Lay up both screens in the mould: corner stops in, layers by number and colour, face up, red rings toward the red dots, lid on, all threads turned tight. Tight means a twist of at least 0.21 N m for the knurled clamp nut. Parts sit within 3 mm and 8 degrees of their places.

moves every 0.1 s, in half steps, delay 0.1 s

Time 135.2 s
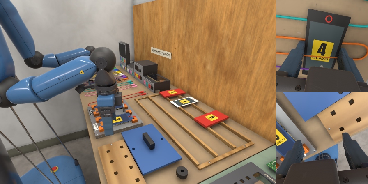C525 R476584364500600500505500400076e399546360 L423603511501600497405500468065e360545463

L501482496500498500500
L510468474500486500500
L522460449500472500500
L535470421499458502500
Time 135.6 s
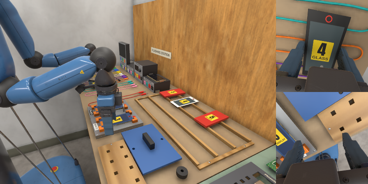C525 R476584364500600500505500400076e399546360 L425598507501600498408500460065e360545463

L546484400499448502500
L549492392500444500500
L549496392500442500500
L550496391499440502500
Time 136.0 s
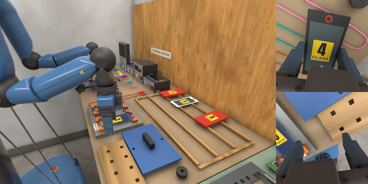C525 R476584364500600500505500400076e399546360 L435594485501600499431500428065e360545458

L551496391497440501500
L551496391498442499500
L550498391500442500500
L550498391499442502500
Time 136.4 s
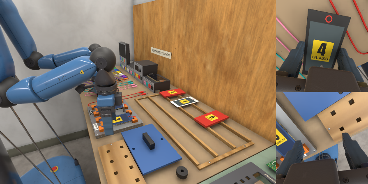C525 R476584364500600500505500400076e399546360 L446594461501600499469500405065e365544455

L550496391498442499500
L551496391500442500500
L547498396500442500500
L541500413498452499500
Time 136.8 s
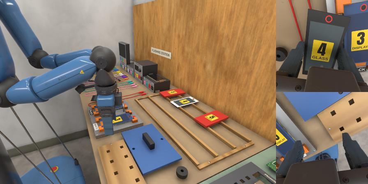C525 R476584364500600500505500400076e399546360 L457593437500600500513500401065e376541449

L533502431498464499500
L523504451500474500500
L514506469500482500500
L506506485
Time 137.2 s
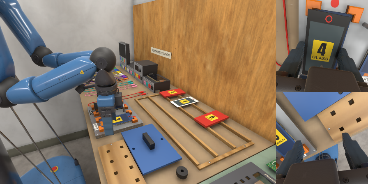C525 R476584364500600500505500400076e399546360 L463594424500600501538501408065e385537443

L502502494498498499500
L500500500
hold
hold
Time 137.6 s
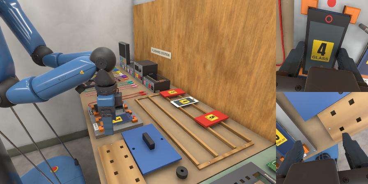C525 R476584364500600500505500400076e399546360 L464595422500600500540500408065e386536442

L500510500
L500518500
L500512500
hold
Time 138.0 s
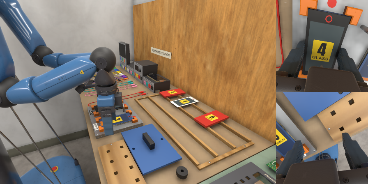C525 R476584364500600500505500400076e399546360 L464597422500600500540500408065e386536442

hold
hold
hold
L500500500500500500511
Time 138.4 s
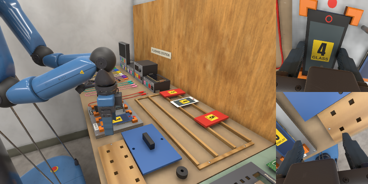C525 R476584364500600500505500400076e399546360 L464597422500600500540500408065e386536442

hold
hold
hold
hold
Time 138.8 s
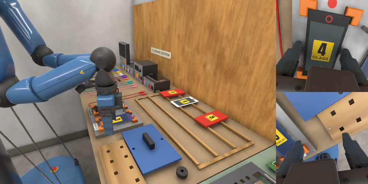C525 R476584364500600500505500400076e399546360 L464597423500600500540500408076e386536442

hold
L500488500
L500476506500498500500
L497470535501490498500
L491472567500484500500
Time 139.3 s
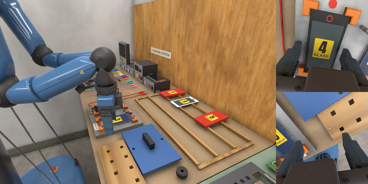C525 R476584364500600500505500400076e399546360 L464594424500600500542500409076e386536442

L488476590500478500500
L488482603500476500500
L488484607502474501500
L486484606502474501500
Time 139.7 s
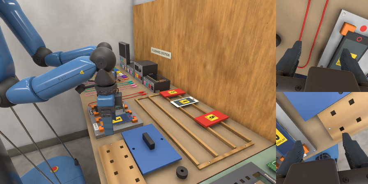C525 R476584364500600500505500400076e399546360 L461589444501600500557499417076e382539449

L487484604500474500500
L487484604500474500500
L489484599502476501500
L489486588502478501500
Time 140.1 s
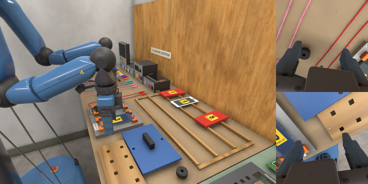C525 R476584364500600500505500400076e399546360 L458586468501600500572499431076e380540456

L492490564502484501500
L495494539500490500500
L499496519
hold
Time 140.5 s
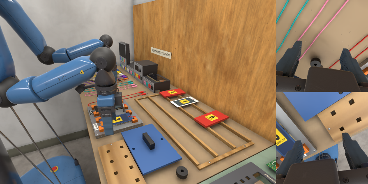C525 R476584364500600500505500400076e399546360 L457584480500600500579499438076e380539461

hold
hold
B500498503
B501490512
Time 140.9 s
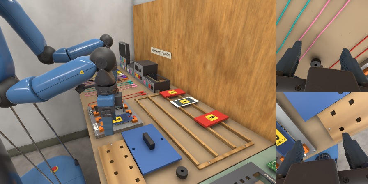C525 R476584364500600500505500400076e399546360 L457584480500600500579500439076e380539461

B502479525
L501500496 B502469538
B503460548
L504500495502500501500 B504453557
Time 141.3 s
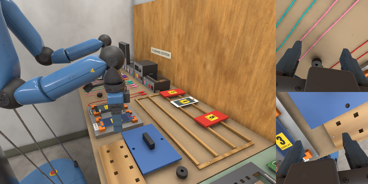C525 R485583367500600500514500401076e407546357 L454584481500600500584499446076e380539456

B506448563
B506446567
B506445567
B506447566
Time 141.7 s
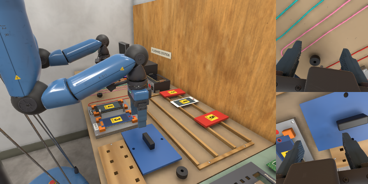C525 R501584372500600500530500405076e427546349 L452584480500600500592500461076e383539442

B506451561
B505457554
L497500501 B503464544
B502473534
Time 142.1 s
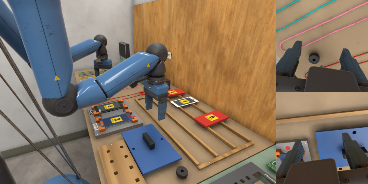C525 R519584384500600500549500413076e449546346 L448584480500600500598500481076e388539429

B501484521
B500494508
hold
hold
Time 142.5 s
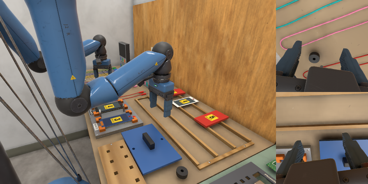C525 R522584388500600500554500416076e457546346 L447584479500600500599500486076e390539424

hold
hold
hold
hold
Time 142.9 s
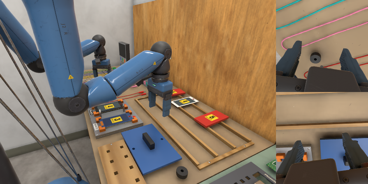C525 R522584388500600500554500416076e457546346 L446584480500600500599500486076e390539425

hold
hold
R508500512
R522504526500502500500
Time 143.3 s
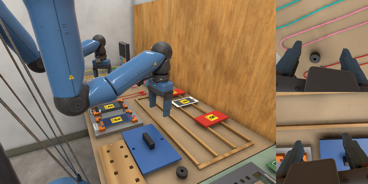C525 R522584388500600500554500416076e457546346 L447584479500600500599500486076e390539424

R541508548500504500500
R557512568500506500500
R565514581500506500500
R568514585500506500500
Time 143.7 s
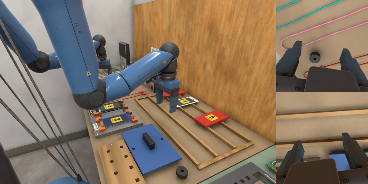C525 R532586400500600500551500414076e467546353 L447584479500600500599500486076e390539424

R571512588501506498500
R571512586503508499500
R570512585502508501500
R568514585500506500500
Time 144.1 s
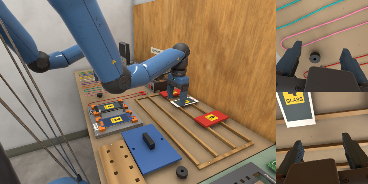C525 R546589417500600500547500412076e484541368 L447584479500600500599500486076e390539424

R561514575501506498500
R551514561
R537514543503502499500
R522512526503502499500
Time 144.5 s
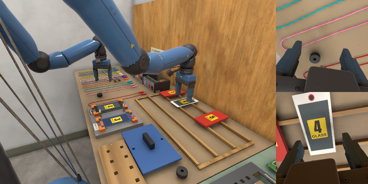C525 R560593435500600499543500410076e499530382 L447584479500600500599500486076e390539424

R508508512501502498500
R501502503
hold
hold
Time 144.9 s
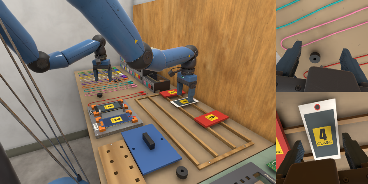C525 R562594437500600500542500409076e502526385 L447584479500600500599500486076e390539424

R503512499
R503524497
R503526497
R501522498
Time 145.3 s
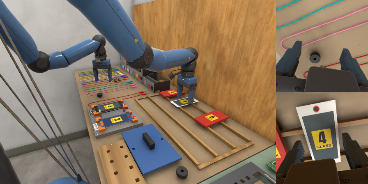C525 R562598437500600500542500409076e502526385 L447584479500600500599500486076e390539424

R501512498500502500500
hold
hold
R498500499500500500484
hold
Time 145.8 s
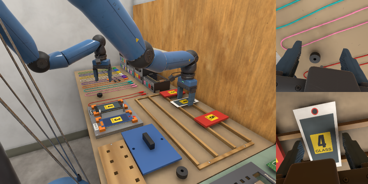C525 R563600437500600500541500409076e503525386 L447584479500600500599500486076e390539424

hold
hold
hold
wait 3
R500492500
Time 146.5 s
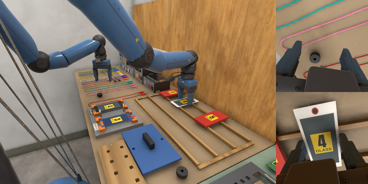C525 R563600436500600500541500409065e503525386 L447584479500600500599500486076e390539424

R494484498
R468480483
R437480469
R412484457
